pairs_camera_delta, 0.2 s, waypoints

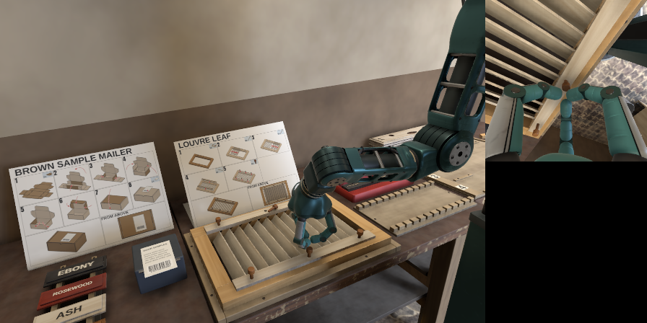R 165 200 730, 8 92 38, 39 32 -86, 9, tips 0 -16 137, 8 5 137, -11 7 137. Base. Camera 1369, -8 -92 -38

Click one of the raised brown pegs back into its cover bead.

position x=+0 y=+0 z=+0 grip=-9 thumb thumb_x=+0 thumb_y=+5 thumb_z=+0 index index_x=-5 index_y=-3 index_z=+0 middle middle_x=+4 middle_y=-3 middle_z=+0 | base forward=+0 left=+0 turn_left=+0.0
